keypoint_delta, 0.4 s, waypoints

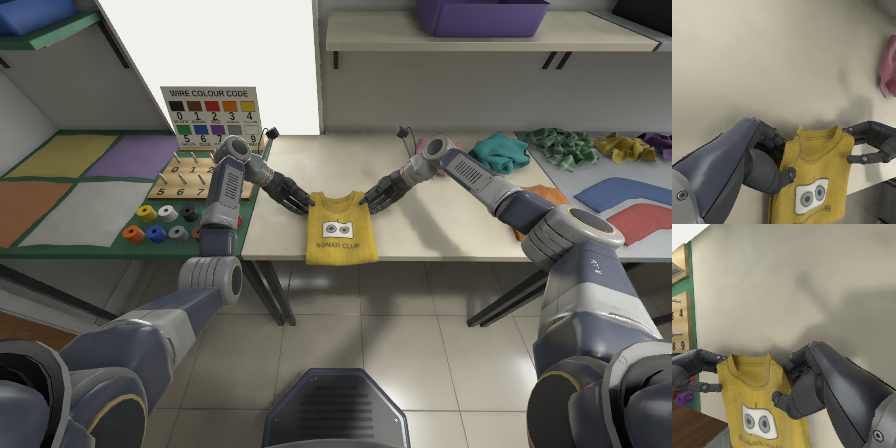R 76 515 479, -82 35 -45, 0 79 62, 18, tips 15 30 124, 21 63 125, 4 64 125, -12 64 121, -28 66 110. L -70 516 475, 82 35 -46, 0 -79 -61, 18, tips 15 -30 124, 21 -64 125, 4 -64 125, -12 -64 122, -27 -66 109. Base. Head 0 52. Camera 1324, 0 79 61, 100 0 0

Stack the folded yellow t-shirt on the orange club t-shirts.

R502500501501494495501505504t500496500i500504500m500503500r500503500l500504500 L498500501501494496501505505t500504500i500497500m500497500r500496500l500497500 B500500500
